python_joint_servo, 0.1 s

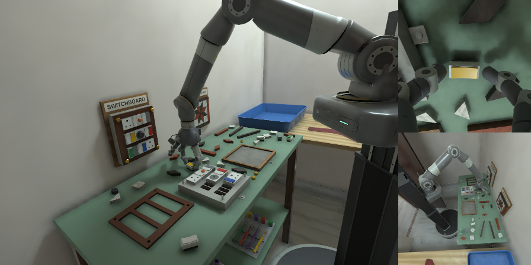R joints 11 56 -16 93 14 37 1, 602 -235 856, 3 -3 -100, 63 -77 4, 51, tips 0 -39 176, 30 124 157, 0 36 178, -30 125 157. Torso joints 870. Base. Camera 532 602 1291, 2 -94 -33, -100 0 -8
arm.servo_j([0.192, 0.985, -0.282, 1.626, 0.252, 0.640, 0.019])
arm.gripper.move(0.051)
arm.move_thumb(0.000, -0.039, 0.176)
arm.move_index(0.030, 0.124, 0.157)
arm.move_middle(0.000, 0.036, 0.178)
arm.move_ring(-0.030, 0.125, 0.157)
torso.move(0.870)
base.move(0.000, 0.000, 0.000)

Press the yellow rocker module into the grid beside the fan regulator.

arm.servo_j([0.192, 0.986, -0.280, 1.627, 0.254, 0.636, 0.019])
arm.gripper.move(0.044)
arm.move_thumb(0.000, -0.031, 0.176)
arm.move_index(0.030, 0.124, 0.158)
arm.move_middle(0.000, 0.031, 0.178)
